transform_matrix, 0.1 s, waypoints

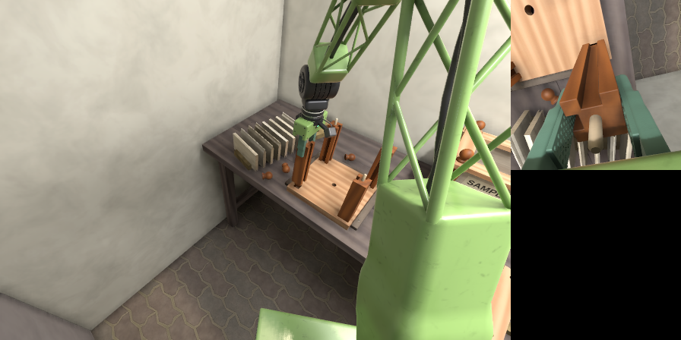R 635 146 205, 0 0 -100, -84 55 0, 41. Base. Camera 20 208 723, 69 12 -71, 17 -99 0
matrix: -0.545 -0.838 -0.005 0.635 -0.838 0.545 -0.002 0.146 0.004 0.003 -1.000 0.205; gripper: 0.041
base: 0.000 0.000 0.000

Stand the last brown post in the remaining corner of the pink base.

matrix: -0.543 -0.840 -0.005 0.635 -0.840 0.543 -0.001 0.146 0.004 0.004 -1.000 0.200; gripper: 0.027
base: 0.000 0.000 -0.001
